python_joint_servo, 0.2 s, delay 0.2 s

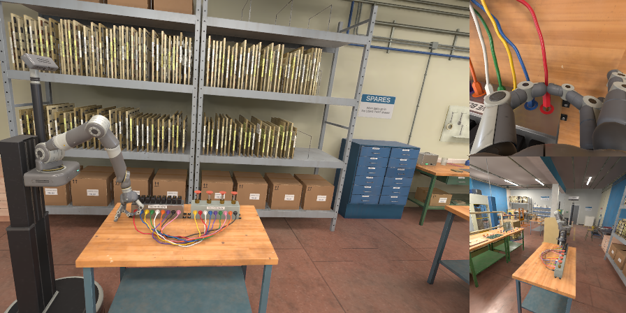R joints 26 56 32 125 76 -33 114, 526 22 55, 24 -4 -97, -97 5 -24, 0, tips 0 -14 159, 30 113 166, 0 8 162, -30 113 166. Torso joints 978. Base. Camera 865 -1672 925, 18 95 -24, 98 -17 8
arm.servo_j([0.447, 0.974, 0.559, 2.177, 1.321, -0.574, 1.983])
arm.gripper.move(0.000)
arm.move_thumb(0.000, -0.014, 0.159)
arm.move_index(0.030, 0.113, 0.166)
arm.move_middle(0.000, 0.008, 0.162)
arm.move_ring(-0.030, 0.113, 0.166)
torso.move(0.978)
base.move(0.000, 0.000, 0.000)

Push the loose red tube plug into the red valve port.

arm.servo_j([0.404, 0.988, 0.592, 2.174, 1.348, -0.610, 2.012])
arm.move_thumb(0.000, -0.009, 0.156)
arm.move_index(0.030, 0.115, 0.165)
arm.move_middle(0.000, 0.001, 0.157)
arm.move_ring(-0.030, 0.116, 0.164)
base.move(0.000, 0.000, -0.001)
